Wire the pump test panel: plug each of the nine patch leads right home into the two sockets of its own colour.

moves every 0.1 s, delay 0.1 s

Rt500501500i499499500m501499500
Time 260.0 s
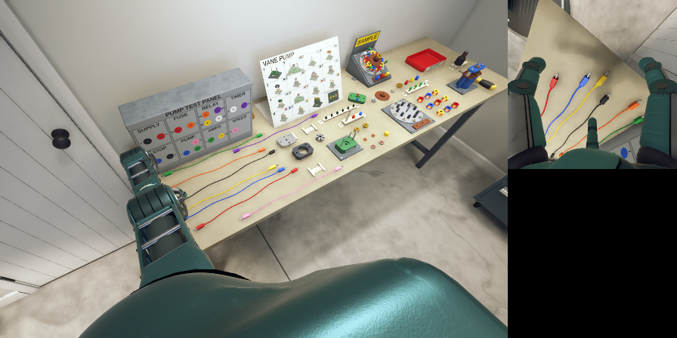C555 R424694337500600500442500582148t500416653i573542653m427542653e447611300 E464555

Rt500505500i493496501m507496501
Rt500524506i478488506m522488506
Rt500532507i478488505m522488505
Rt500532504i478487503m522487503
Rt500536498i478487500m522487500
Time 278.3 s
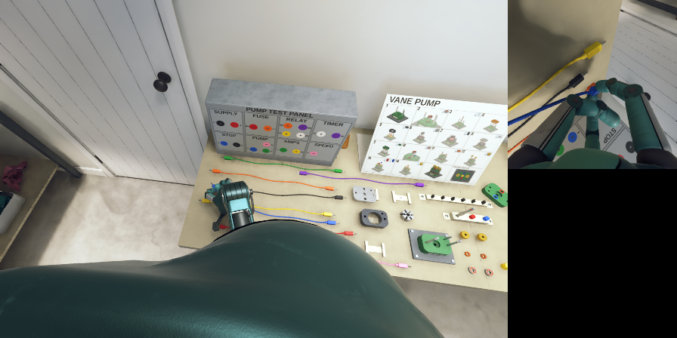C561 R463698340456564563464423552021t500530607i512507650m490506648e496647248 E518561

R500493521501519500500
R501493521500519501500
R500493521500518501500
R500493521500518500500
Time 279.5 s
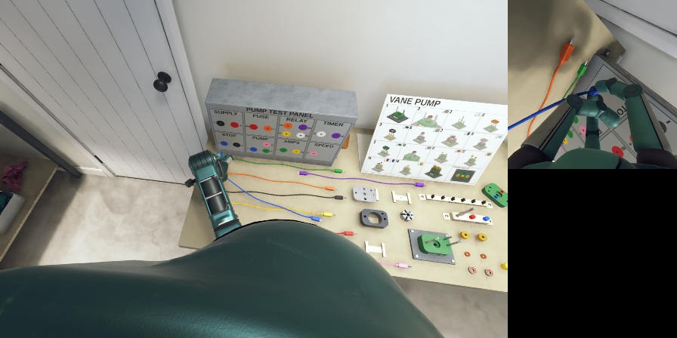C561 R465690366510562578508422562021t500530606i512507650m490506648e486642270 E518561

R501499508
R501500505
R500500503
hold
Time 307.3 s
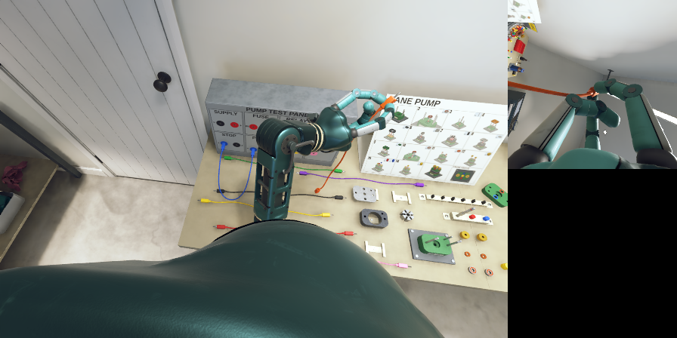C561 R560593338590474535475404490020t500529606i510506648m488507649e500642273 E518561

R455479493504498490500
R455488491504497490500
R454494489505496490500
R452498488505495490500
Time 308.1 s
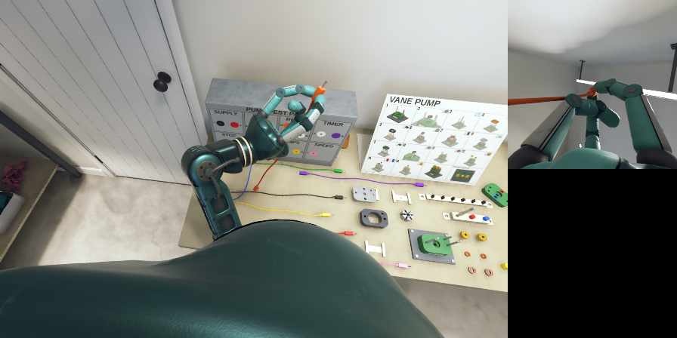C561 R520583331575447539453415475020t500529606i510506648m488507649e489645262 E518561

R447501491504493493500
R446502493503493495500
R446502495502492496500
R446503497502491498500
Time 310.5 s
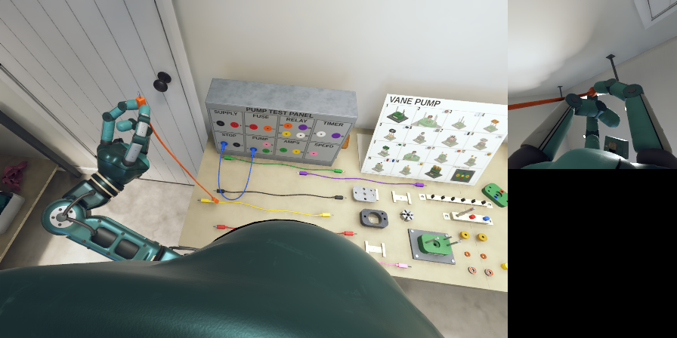C561 R443586330548435559460424450020t500529606i510506648m488507649e462638261 E518561

hold
hold
hold
hold
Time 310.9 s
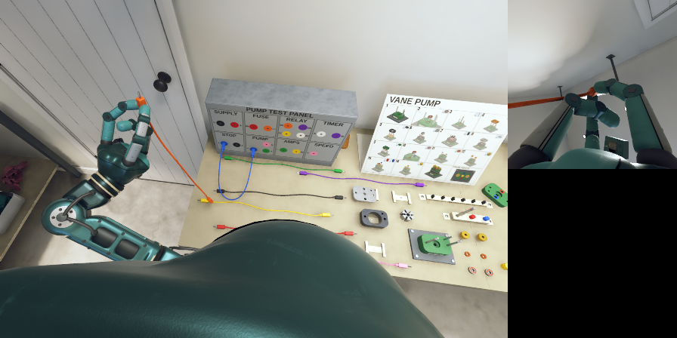C561 R443586330548435559459424450020t500529606i510506648m488507649e462638261 E518561

hold
hold
hold
hold
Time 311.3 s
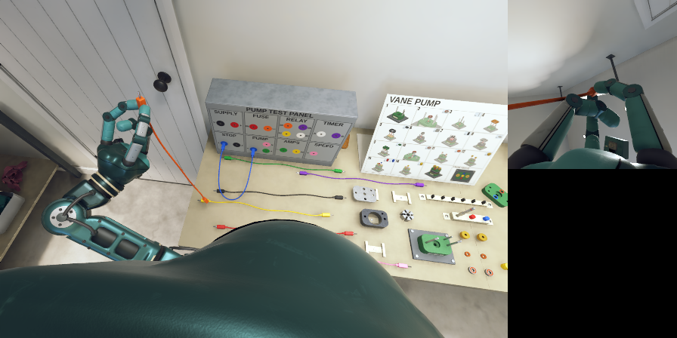C561 R443586330548435559459424450020t500529606i510506648m488507649e462638261 E518561

hold
hold
hold
hold
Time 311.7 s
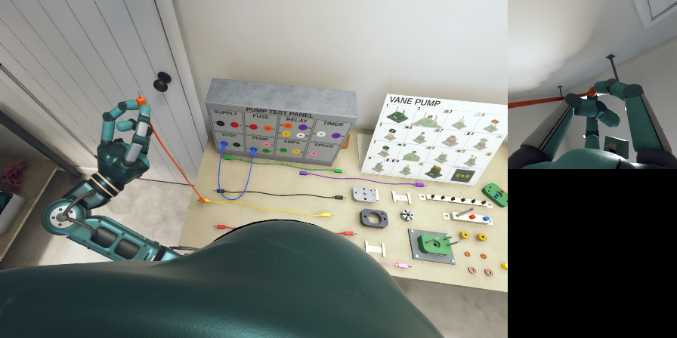C561 R443586330548435559459424450020t500529605i510506648m488507649e462638261 E518561

hold
hold
hold
R500506500
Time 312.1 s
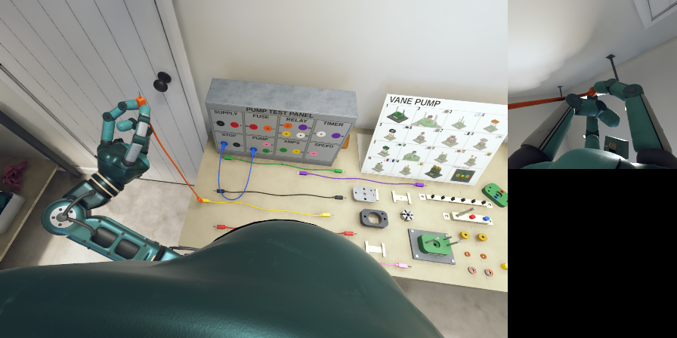C561 R443586330548435559459424450020t500529606i510506648m488507649e462638261 E518561

R499514500
R499526500499500501500
R500534500
R508539498497500502500
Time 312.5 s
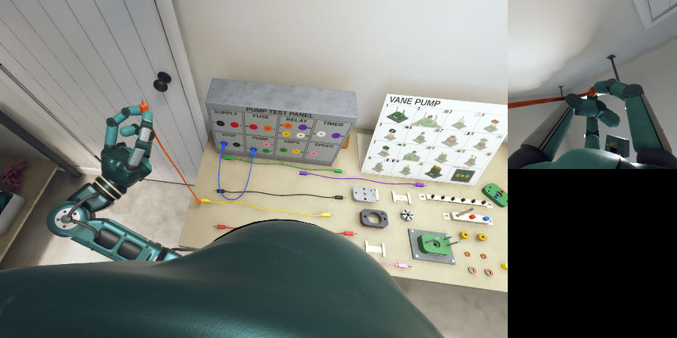C561 R443592330548436559460423450020t500529605i510506648m488507649e464638260 E518561

R519539497495500503500
R532533494494500505500
R543527492493500506500
R550522491492500507500
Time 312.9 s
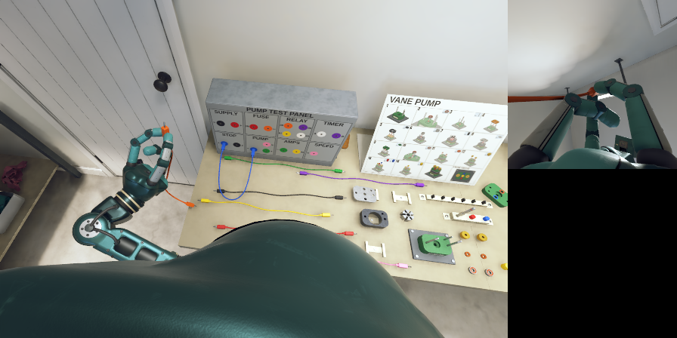C561 R450607328551441563463419454020t500529606i510506648m488507649e472642256 E518561

R553520491491500507500
R554519491491500507500
R553520491491501507500
R551521491491503507500
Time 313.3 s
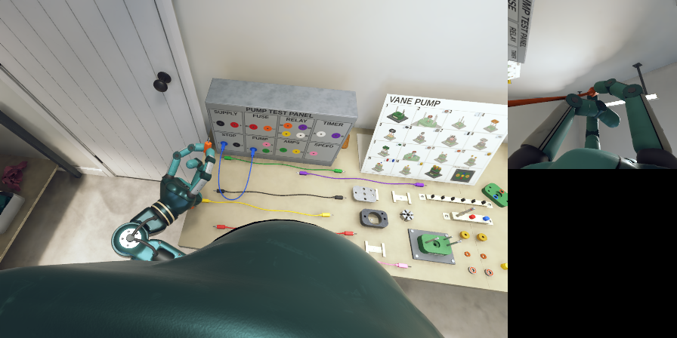C561 R471616325556454570472411464020t500529606i510506648m488507649e489647248 E518561

R549523492491505507500
R547526493491509508500
R544528493491512508500
R542529494492514509500
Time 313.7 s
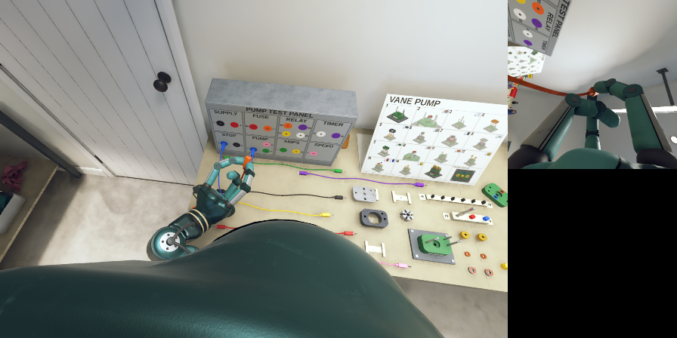C561 R492627321564470570479405478020t500529606i510506648m488507649e502647240 E518561

R540530495492515509500
R540531495492516510500
R541531495493516510500
R541531495494516510500
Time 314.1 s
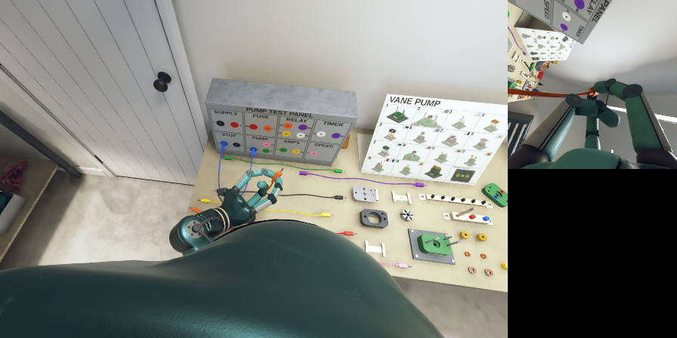C561 R510639318581486558489401492020t500529606i510506648m488507649e504646236 E518561

R541531495494516511500
R541530496494516511500
R540530496495516512500
R539532497496515512500
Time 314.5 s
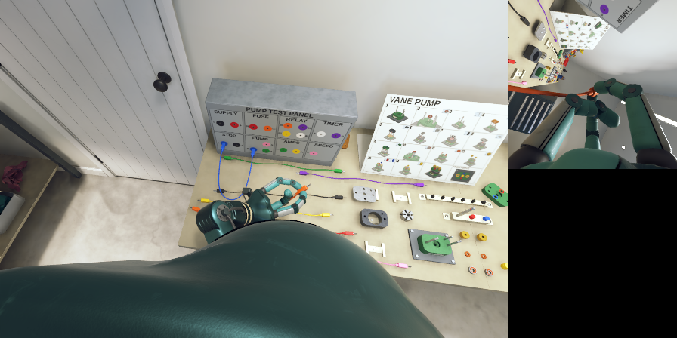C561 R527653315593503538503400501020t500529606i510506648m488507649e501647235 E518561

R536533497496515513500
R532535497497513514500
R529537498497512515500
R527540498498512516500
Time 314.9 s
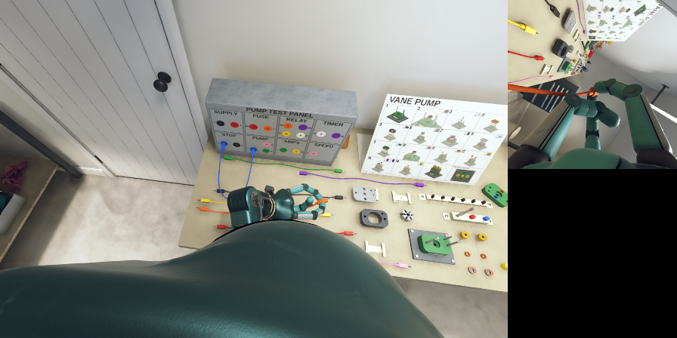C561 R542667313596522517521402504020t500529606i510506648m488507649e498647239 E518561

R525541499498511517500
R523541498499511517500
R523540498500510517500
R523539499501510516500
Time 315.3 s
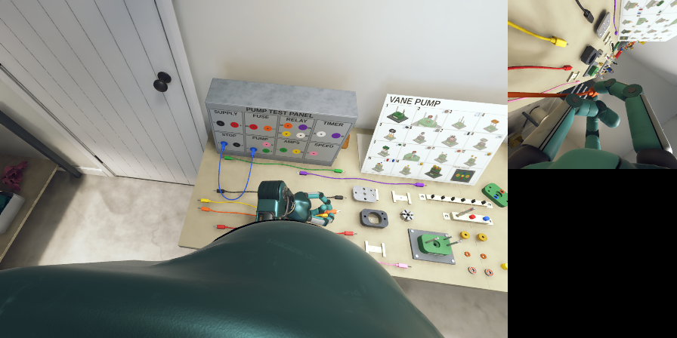C561 R553685312590544500544410501020t500529606i510506648m488507649e498647246 E518561

R521538499501509515500
R517533499501507512500
R512527499501505509500
R506520499501503505500
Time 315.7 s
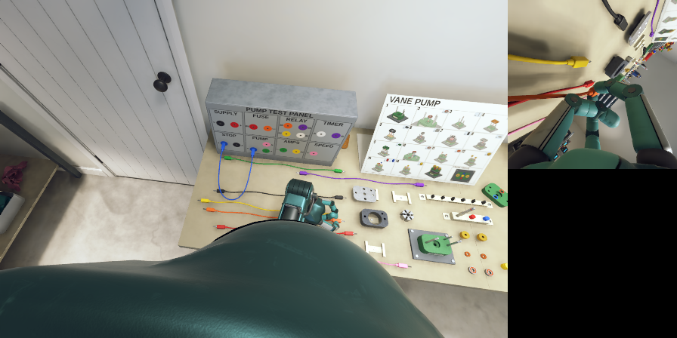C561 R561701311579561490560421492020t500529606i510506648m488507649e502646254 E518561

R502514499
R500508500
R500505500
hold
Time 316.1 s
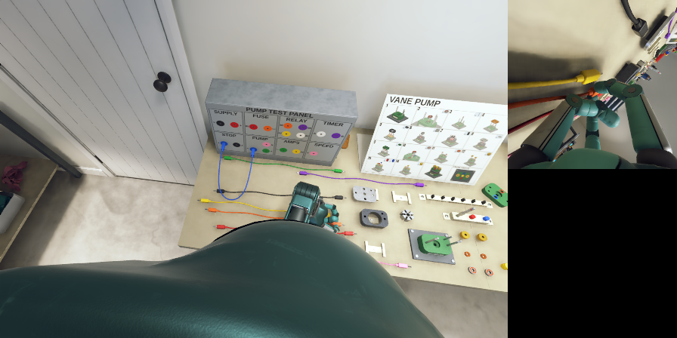C561 R563708310576564488564424490020t500529606i510506648m488507649e503646256 E518561

hold
hold
Ri500500497m500500498
Ri509505498m491505498
